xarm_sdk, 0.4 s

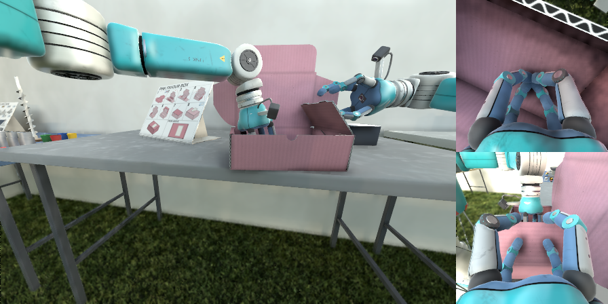R 579 -147 144, -15 98 -11, 71 3 -70, 53, tips 0 -31 123, 30 0 123, 0 36 124, -31 0 123. L 554 -4 12, 4 -26 -96, -95 29 -11, 1, tips 0 7 118, 6 0 120, 0 -7 120, -5 0 119. Base. Head 10 14. Camera 170 17 118, 95 17 -25, 18 -98 0
right.set_servo_cartesian([579.5, -147.2, 144.2, -98.9, -44.9, 14.8])
right.set_gripper_position(357)
right.move_thumb(0.0, -30.6, 122.9)
right.move_index(30.1, 0.0, 123.2)
right.move_middle(0.0, 35.8, 124.4)
right.move_ring(-30.8, 0.0, 123.1)
left.set_servo_cartesian([553.8, -3.6, 11.5, -173.3, -13.8, -108.4])
left.set_gripper_position(8)
left.move_thumb(0.0, 7.1, 118.1)
left.move_index(6.1, 0.0, 119.9)
left.move_middle(0.0, -7.4, 119.7)
left.move_ring(-5.5, 0.0, 118.8)
base.move(0.0, 0.0, 0.0)
head.move(10.2, 14.4)

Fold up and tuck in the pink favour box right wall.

right.set_servo_cartesian([585.6, -160.1, 124.9, -100.6, -44.8, 15.9])
right.set_gripper_position(175)
right.move_thumb(0.0, -20.3, 123.0)
right.move_index(19.3, 0.0, 123.4)
right.move_middle(0.0, 18.8, 122.9)
right.move_ring(-18.6, 0.0, 123.1)
left.set_servo_cartesian([554.0, -2.9, -2.0, -173.9, -13.7, -108.1])
left.set_gripper_position(0)
left.move_thumb(0.0, 5.0, 118.1)
left.move_index(-2.2, 0.0, 114.8)
left.move_middle(0.0, 2.5, 114.7)
left.move_ring(1.6, 0.0, 114.8)
